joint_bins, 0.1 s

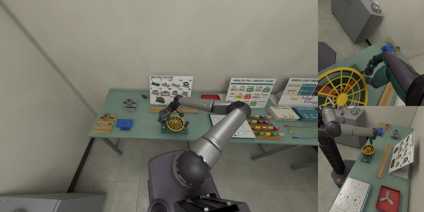R joints 58 84 66 101 132 -53 97, 448 19 117, 0 0 -100, -21 98 0, 30, tips 14 22 124, 25 68 126, 6 66 126, -10 43 56, -22 42 51. Torso joints 838. Base. Head -10 52. Camera 16 139 897, 61 -11 -79, -17 -99 0

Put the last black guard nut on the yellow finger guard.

115 129 129 118 124 103 97 102 128 129 128 128 128 128 128 128 128 128 129 129 128 128 130 128 128 128 128 128 128
